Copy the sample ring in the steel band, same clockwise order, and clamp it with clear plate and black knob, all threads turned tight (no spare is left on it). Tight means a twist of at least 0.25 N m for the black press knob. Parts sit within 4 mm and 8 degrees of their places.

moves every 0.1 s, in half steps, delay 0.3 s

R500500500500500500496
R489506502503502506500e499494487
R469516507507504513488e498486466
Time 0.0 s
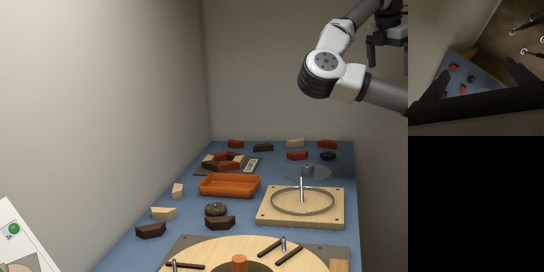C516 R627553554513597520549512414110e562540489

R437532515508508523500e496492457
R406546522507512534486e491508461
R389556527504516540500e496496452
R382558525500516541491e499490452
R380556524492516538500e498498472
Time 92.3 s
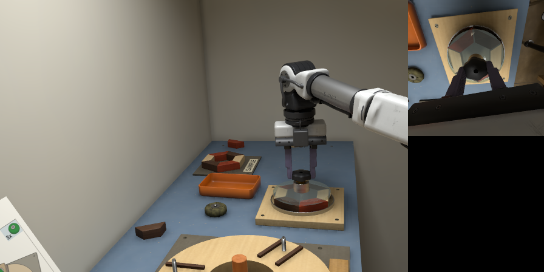C516 R548598478500600500597500474041e589554401

R501500499500608500500
R501500499500608500500e500504500
R503500500500608500500e501498499
R503500500500608500500
R501500499500606500500
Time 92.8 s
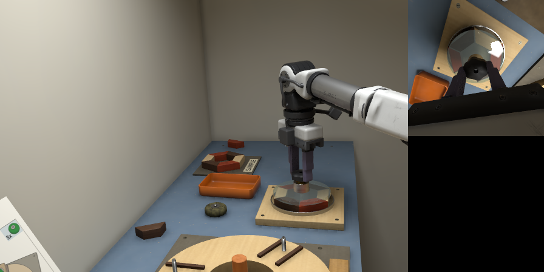C516 R548598478500600500530500405041e590554401

R501500499500584500500
R501500499500558500516e497514500
R501500499500532500500
hold
hold
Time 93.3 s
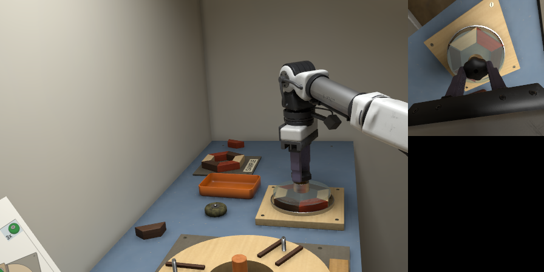C516 R548598478500600500441500419041e588557401

hold
R500500500
hold
hold
R500500500500474500500
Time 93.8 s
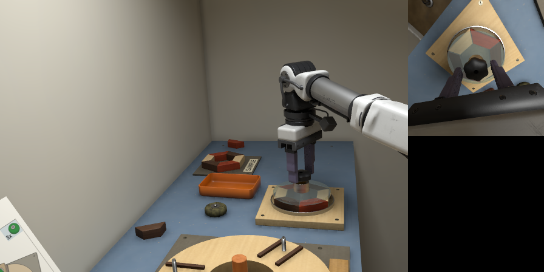C516 R548598478500600500430500428057e588558401

R500500500500448500500
R500500500500422500500
R500500500500402500500
R500500500500394500500
R500500500500392500500e513462499
R500500500500392500500
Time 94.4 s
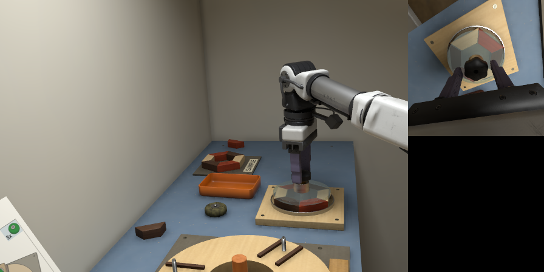C516 R548598478500600500459500409057e589556401

R501500501500392500500
R500500500500392500500
R500500500500392500500
R500500500500392500500
R500500500501392501500e506490500
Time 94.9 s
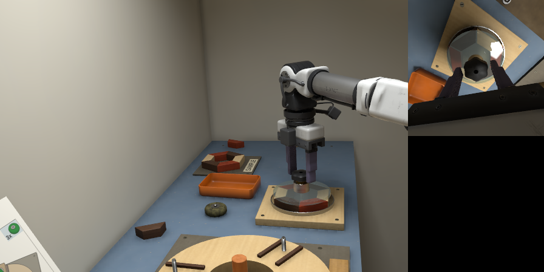C516 R548598479500600500555500416057e592546401

R500500500501392501500
R500500500500392500500e499506499
R500498500500392500500e500502500
R500500500500392500500e499506499
R500500500500392500500e500500500
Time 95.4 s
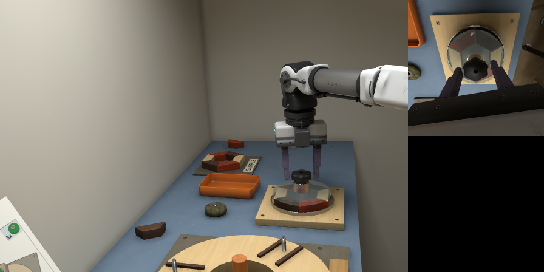C516 R548598478500600500600500501057e594539402

R500500500500392500500e501494501
R500500500500392500500e499500501
R500500500500392500500e499504499
R500500500500392500500e497510497
R500500500500390500500
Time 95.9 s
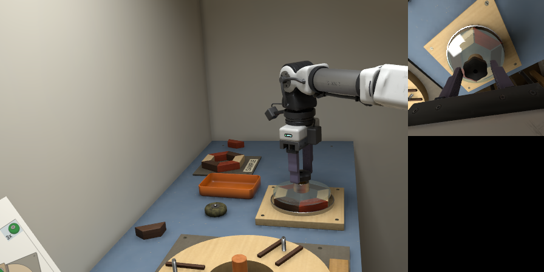C516 R548598478500600500561500579057e594540402

R500500500500390500500e500502500
R500500500500392500500e500502500
R500500500500392500500e499506499
R500500500500396500500e499502501
R500500500500418500500
